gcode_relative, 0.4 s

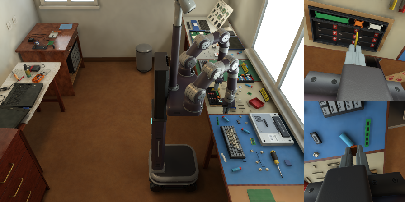R 369 10 104, 0 0 -100, -100 -1 0, 13. L 351 290 119, 0 -1 -100, 1 -100 1, 2. Base. Camera -229 -1366 1435, 1 75 -66, 100 -1 0

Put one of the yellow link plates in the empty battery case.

T1 G91 G1 X-0.1 Y0.4 Z0.1 A0.0 B0.0 C0.0 S0.0
T2 G91 G1 X-0.1 Y0.8 Z-0.3 A0.0 B0.0 C0.0 S0.0
M100 (base) -6.1 119.0 0.0
